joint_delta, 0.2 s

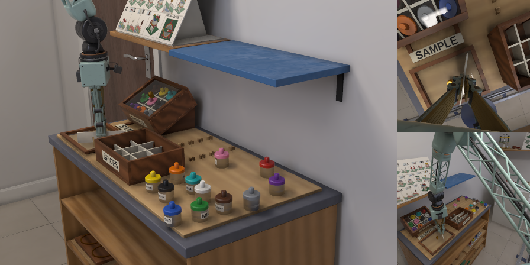R joints 5 41 116 -1 23 25, 715 -59 883, 0 0 -100, -49 -87 0, 3. Torso joints 152. Base. Camera 58 -1771 1480, 49 81 -33, 85 -53 -4

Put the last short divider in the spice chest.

R501489499500512499497 B500500500
